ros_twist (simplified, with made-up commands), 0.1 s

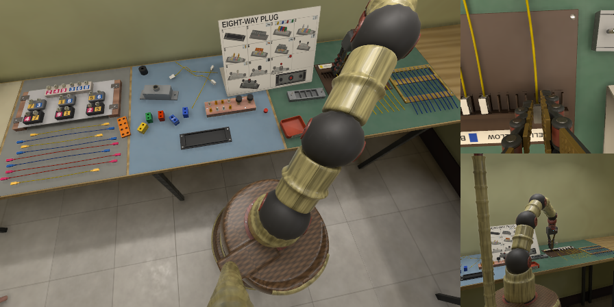R 453 -632 54, 8 -2 -100, 31 95 0, 9. Base. Camera 29 155 737, 37 -20 -91, -47 -88 0

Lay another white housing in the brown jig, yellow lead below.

twist: {linear: {x: -0.013, y: -0.028, z: -0.010}, angular: {x: -0.06, y: -0.01, z: 0.00}}
gripper: {position: 0.007}
cmd_vel: {linear: {x: 0.000, y: 0.000}, angular: {z: 0.00}}
